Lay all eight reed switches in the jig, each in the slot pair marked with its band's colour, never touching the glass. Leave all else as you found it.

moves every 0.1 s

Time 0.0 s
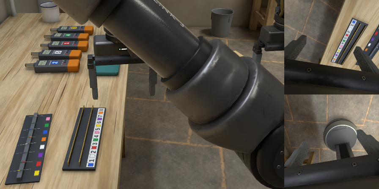C531 R588604439500600500599500512110e642504410 L493597406500600500401500488110e475511348

L500500500500500500460
L497500500500502500460
L493501500500506500460
L484503501500513500460
L473505501500522500460
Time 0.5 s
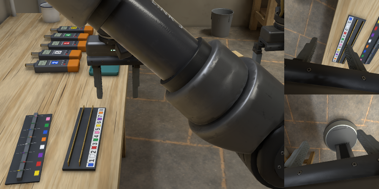C531 R588604439500600500599500512110e641504410 L489598406500600500400500501058e474512347

L461507501500531500460
L451510502500540500464
L445513502500545500500
L442516502500548501500
L442517502501548501500
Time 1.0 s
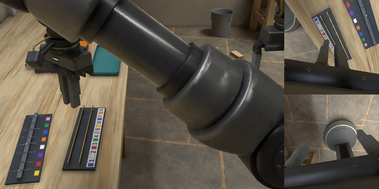C531 R588604439500600500599500512110e641504410 L462605407501600500428501570014e470517347

L444519502501548501500
L450519502500543501500
L461518501500534501500
L473514501500525501500
L483510501501516501500
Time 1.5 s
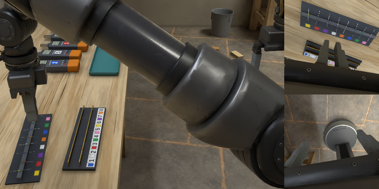C531 R588604439500600500599500512110e641504410 L440614408501600499484501599014e468521354

L492505501501509501500
L497504500
L500502500
hold
hold
hold
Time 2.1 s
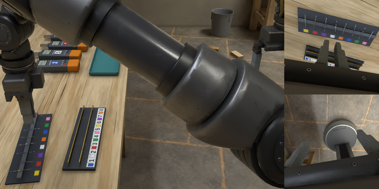C531 R588604439500600500599500512110e641504410 L439615408500600500489500599014e468522355

hold
L501504501500499500500
L501509502500498500500
L501518503500496500500
L502525504500494500500
L503529505500494500500
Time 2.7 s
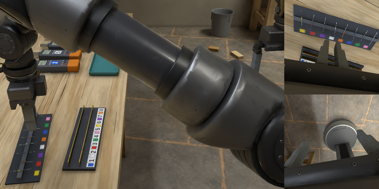C531 R588604439500600500599500512110e641504410 L440622409500600500483500599014e466526357

L502527505500494500500
L502520504500495500500
L501513503500497500500
L501509501
L501508500
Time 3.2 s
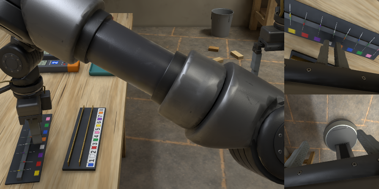C531 R588604439500600500599500512110e641504410 L440632411500600500476501597014e463532360

L501506500
L500505500
L500503500
hold
L500500500
L500500500500500500486
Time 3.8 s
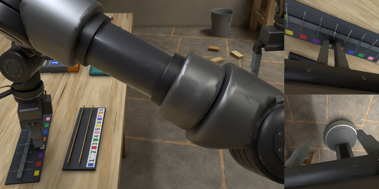C531 R588604439500600500599500512110e641504410 L440634411500600500476500597014e463534360

hold
hold
hold
hold
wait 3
L501495500
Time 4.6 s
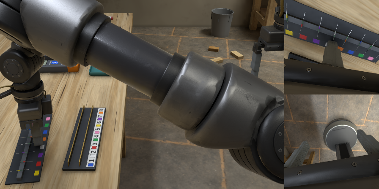C531 R588604439500600500599500512110e641504410 L440634411500600500476501597000e463534361

L501490500
L505487498501501500500
L511487496500502500500
L522489494500504500500
L532490492500507499500
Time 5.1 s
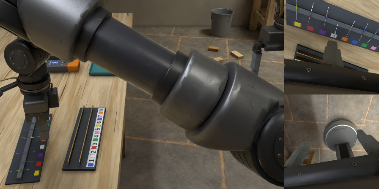C531 R588604439500600500599500512110e641504410 L447628409500600500481500598000e464530357

L542493489500509498500
L547495487500510498500
L546499487500510498500
L538502489500508498500
L527507493500506498500
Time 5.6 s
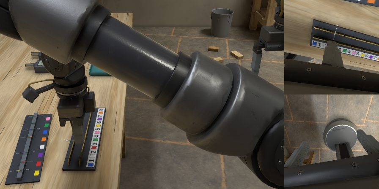C531 R588604439500600500599500512110e641504410 L468627403503600500497500600000e464526349

L516510496500504499500
L507509498
L502506499
L501503500
hold
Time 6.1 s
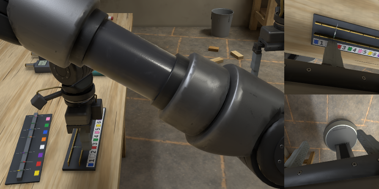C531 R588604439500600500599500512110e641504410 L471631403504600500499500600000e463528350

L500501500
hold
L500500500
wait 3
L501501500
L501503500
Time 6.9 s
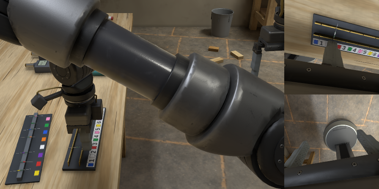C531 R588604439500600500599500512110e641504410 L471631403504600500499500600000e463528350

L501504500
L501504500
L500503500
hold
hold
